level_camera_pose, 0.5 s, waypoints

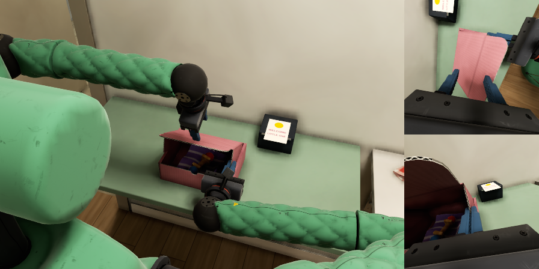R 87 778 752, 32 12 94, 95 1 -33, 2. L -7 648 775, 12 93 36, -29 38 -88, 57. Base. Camera 1689, 0 66 75, 100 0 0
R522694438532512594595501467002 L498662444512593536471538412057 B500500500

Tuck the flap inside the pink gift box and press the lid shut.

R522694438532512594595501467000 L497675442512593535471537412057
